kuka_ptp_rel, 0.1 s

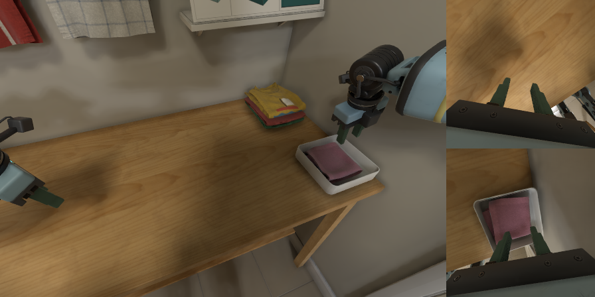R joints 124 40 -105 72 -94 83 12, 633 -351 132, 11 -20 -97, 35 -91 22, 40. L joints 106 80 -78 125 83 -81 17, 431 363 145, 21 -7 -97, -47 -88 -4, 43. Torso joints 412. Base. Head 0 45. Camera 192 0 521, 71 0 -71, 0 -100 0

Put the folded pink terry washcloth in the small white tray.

R: PTP_REL {A1 0.18, A2 -0.02, A3 0.16, A4 0.26, A5 0.27, A6 0.29, A7 0.18}
